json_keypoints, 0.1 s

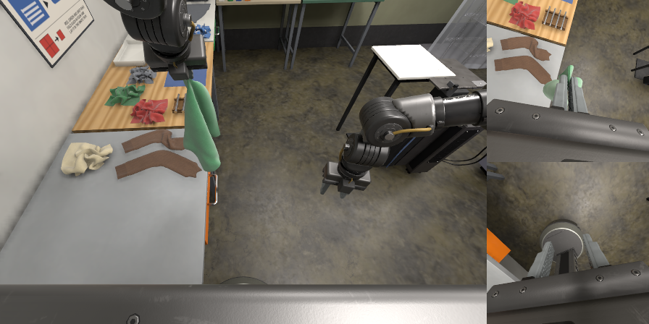R 421 -281 1039, -1 0 -100, -23 -97 0, 50. L 587 137 1338, 61 7 -79, 12 -99 0, 5. Base. Head 0 54. Camera 123 0 1617, 58 0 -81, 0 -100 0
{"right": {"points": [421.6, -281.4, 1159.0, 428.9, -246.9, 1039.1, 412.8, -314.8, 1038.9]}, "left": {"points": [513.8, 128.5, 1433.3, 588.2, 124.8, 1338.4, 585.3, 149.3, 1338.4]}, "base": [0.0, 0.0, 0.000], "head": [0.001, 0.950]}

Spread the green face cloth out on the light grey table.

{"right": {"points": [421.5, -281.3, 1159.1, 428.8, -246.9, 1039.2, 412.7, -314.8, 1039.0]}, "left": {"points": [513.7, 128.5, 1433.8, 587.9, 127.0, 1339.0, 585.6, 146.8, 1339.0]}, "base": [0.3, 0.0, -0.018], "head": [0.002, 0.949]}
